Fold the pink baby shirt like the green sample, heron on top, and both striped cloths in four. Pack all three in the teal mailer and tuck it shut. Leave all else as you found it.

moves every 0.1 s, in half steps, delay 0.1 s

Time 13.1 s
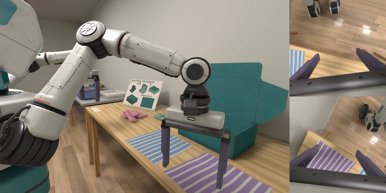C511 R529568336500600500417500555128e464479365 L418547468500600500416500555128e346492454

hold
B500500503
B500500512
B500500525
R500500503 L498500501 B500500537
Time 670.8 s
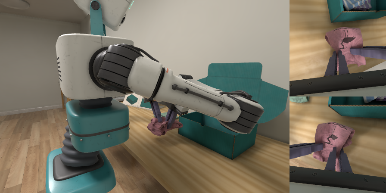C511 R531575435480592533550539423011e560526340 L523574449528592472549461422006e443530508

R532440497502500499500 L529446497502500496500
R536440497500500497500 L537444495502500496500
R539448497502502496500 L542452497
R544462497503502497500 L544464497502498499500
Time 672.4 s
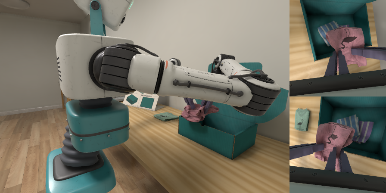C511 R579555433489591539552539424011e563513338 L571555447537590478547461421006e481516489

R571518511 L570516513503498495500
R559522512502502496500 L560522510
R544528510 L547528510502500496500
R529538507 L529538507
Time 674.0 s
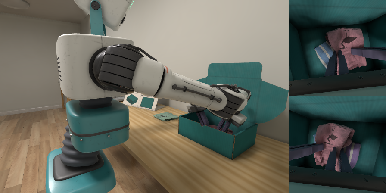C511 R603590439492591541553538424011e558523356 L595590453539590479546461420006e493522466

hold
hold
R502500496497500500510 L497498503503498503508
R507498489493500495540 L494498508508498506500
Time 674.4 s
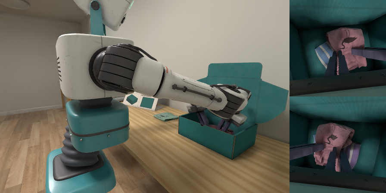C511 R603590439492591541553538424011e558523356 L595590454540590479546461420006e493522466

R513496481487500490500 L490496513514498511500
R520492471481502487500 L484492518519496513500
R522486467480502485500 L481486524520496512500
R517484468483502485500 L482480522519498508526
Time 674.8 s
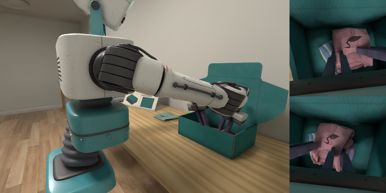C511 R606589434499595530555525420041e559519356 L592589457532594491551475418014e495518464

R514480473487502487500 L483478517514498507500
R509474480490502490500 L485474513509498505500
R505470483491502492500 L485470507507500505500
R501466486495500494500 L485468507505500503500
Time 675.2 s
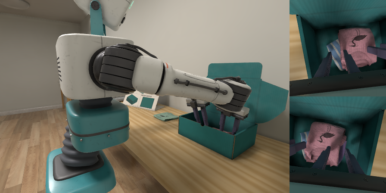C511 R609584429508598521555513417051e561516353 L588583461528596501553485416040e494515468

R498464488496500495500 L488466504503500503500
R498466488 L488468502501500502500
R497466490499500498500 L489468499501500502500
R497466490499500498495 L487468500
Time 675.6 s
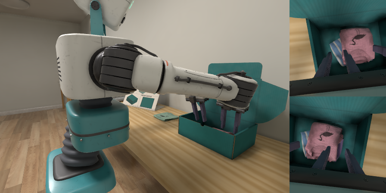C511 R609576426512598518555509417051e562513349 L586576462527596503553488416040e493513472

R495466491 L489466499
R495466491 L489468499
R494468489500500500500 L489466496501500502500
R492466491 L490466498
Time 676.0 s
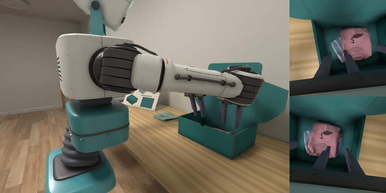C511 R608568424513598518555508417046e563510346 L583569461526596504553489416040e492510475

R492466491 L489466496
R492468491499500498494 L489468496
R492476494 L492474496
R496484498 L496484498
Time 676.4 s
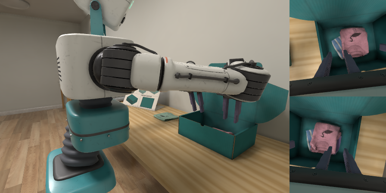C511 R606561422514598517555507417040e564507344 L581561461526596504553489416040e491507477

R499494498
hold
hold
L499500498
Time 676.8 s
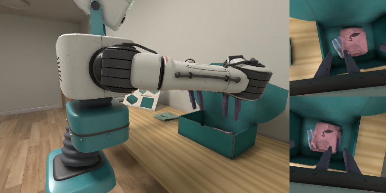C511 R606560422513598517555507417040e564506343 L580560460526596504553489416040e491507477

hold
hold
R493494498500496500500 L495500504
R485484491500492500500 L491500508501498502500
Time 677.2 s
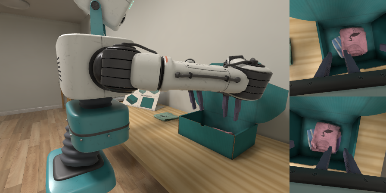C511 R605560421513598517556507418040e564506343 L580560461526596504553490416040e491507478

R473466483499482498500 L482500512501498504500
R462456479496474498500 L476500517502500506500
R458452477496472498500 L475500520502500506500
R459452479496470498500 L477500519501500504500
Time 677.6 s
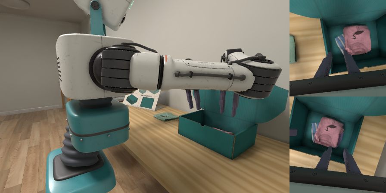C511 R597551417512598518570504428040e565503337 L575560464522597506554493416040e489507481

R465452479496470498500 L479500515501500504500
R469454481497472500500 L482500512502500506500
R470456483497472500500 L486504511502500506500
R473454483497470500500 L489506512503500503500
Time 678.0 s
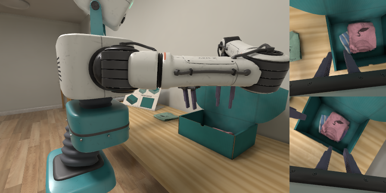C511 R590540413509598518584502446040e565499333 L571560467519598507554496416040e488507483

R475454485497470500500 L489510512503500503500
R476456486499472498500 L488512510502500506500
R476458486499472498500 L491516508
R479460486500470500500e498474491 L494518505501500504500
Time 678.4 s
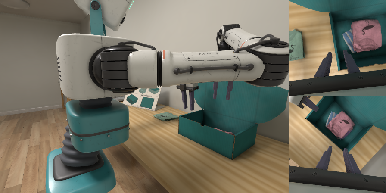C511 R584530410507598518594500466040e564495331 L569563469516598509554499416040e487508484

R481462490500470500500e497470487 L494518505
R485464491500472497500e497472490 L497516503e499514498
R486468493500472497500e496472493 L497518503
R488470492499470498500e495472494 L497524500500498503500
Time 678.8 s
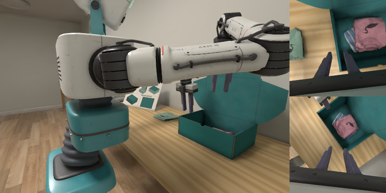C511 R581523408504598520599498485040e564490329 L568566470515599509554500416040e487510484

R491470492500470500500e496478495 L500524500
R492472494500472500500e495476494 L499528498
R493474495500472497500e494472492 L500530500
R493478495500472497500 L500530500498500501496
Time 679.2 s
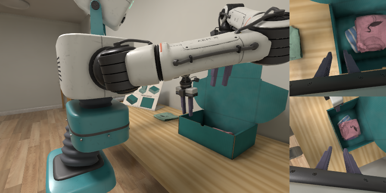C511 R579516407501598520599497511040e562483327 L568573470513599509555500417040e486513483

R496484498502480499500 L500522500
R499492498500488500500 L500514500
R500496500 L500508500
R498498501500498500500
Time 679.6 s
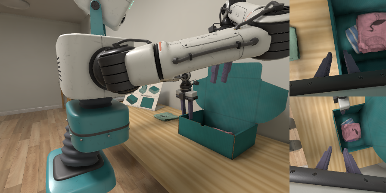C511 R578514406499598520598496522040e562482328 L568577470513599509555500417036e486515482

hold
L500498500
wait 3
L500500500500500500496
hold
L500500500500500500496
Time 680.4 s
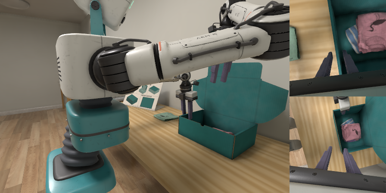C511 R578514406499598521597496522040e562482327 L568577470513599509555500417036e486515483

hold
hold
L500500500500500500496
hold
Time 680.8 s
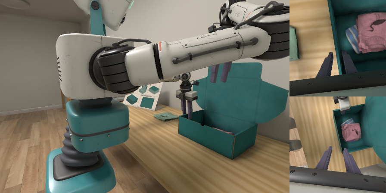C511 R578514406499598521598496522040e562482327 L568577470513599509555500417028e486515483

L500500500500500500496
hold
L500500500500500500496
hold
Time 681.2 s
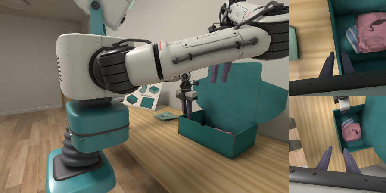C511 R578514406499598521598496522040e562482327 L568577470513599509555500417020e486515483

L500500500500500500496
hold
L500500500500500500496
hold
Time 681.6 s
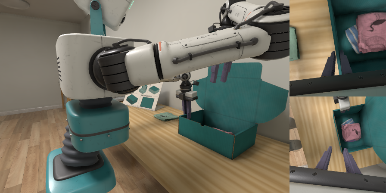C511 R578514406499598521598496522040e562482327 L568577470513599509555500417012e486515483

L500500500500500500497
hold
L500500500500502500497
hold
L500500500500500500500
